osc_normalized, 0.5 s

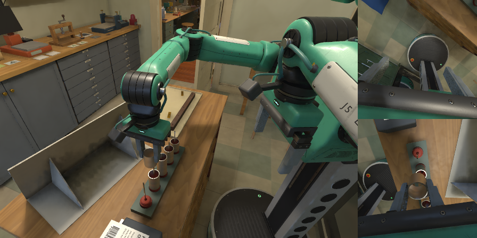R 598 113 206, -2 0 -100, 91 -42 -1, 36. L 332 210 330, 0 0 -100, 0 -100 0, 110. Base. Camera 557 487 614, -8 -80 -60, -100 7 3

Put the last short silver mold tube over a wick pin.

[0.111, 0.171, -0.174, 0.000, 0.000, 0.000, 0.53, 0.000, -0.002, 0.000, 0.000, 0.000, 0.000, -1.00, 0.000, 0.000, 0.000]
